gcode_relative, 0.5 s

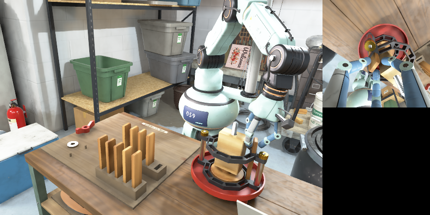R 452 389 186, 2 -14 -99, 31 -94 14, 29, tips 0 -23 147, 19 11 147, -19 11 147. Base. Camera 1121 528 549, -74 -54 -39, -60 80 4

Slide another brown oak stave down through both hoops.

G91 G1 X4.2 Y-4.2 Z40.0 A0.0 B0.0 C0.0 S29.4
